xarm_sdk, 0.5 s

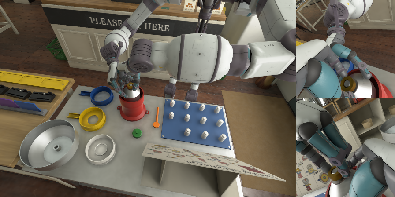R 574 -235 171, 12 86 -50, 99 -13 1, 49, tips 25 11 153, 23 106 155, 9 56 79. L 580 -227 216, 0 2 -100, 40 92 2, 21, tips 22 -29 153, 23 -87 155, 9 -55 93. Camera 1017 26 712, -60 -22 -77, -37 93 3
right.set_servo_cartesian([573.6, -235.4, 171.0, 178.5, -60.0, 83.8])
right.set_gripper_position(352)
right.move_thumb(24.8, 11.3, 153.3)
right.move_index(23.4, 106.3, 154.7)
right.move_middle(8.6, 55.5, 79.1)
left.set_servo_cartesian([579.6, -226.6, 216.3, 178.9, -0.3, 156.7])
left.set_gripper_position(150)
left.move_thumb(21.7, -29.5, 152.7)
left.move_index(22.6, -87.2, 155.0)
left.move_middle(8.8, -54.5, 92.8)

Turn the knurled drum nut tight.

right.set_servo_cartesian([573.3, -234.5, 164.5, 179.6, -59.8, 83.0])
right.set_gripper_position(244)
right.move_thumb(19.9, 20.3, 152.5)
right.move_index(22.6, 96.3, 154.7)
right.move_middle(8.6, 55.2, 79.4)
left.set_servo_cartesian([578.1, -226.9, 214.5, 180.3, 0.3, 188.0])
left.set_gripper_position(155)
left.move_thumb(21.8, -30.0, 152.7)
left.move_index(22.5, -87.0, 155.0)
left.move_middle(8.8, -54.6, 93.2)
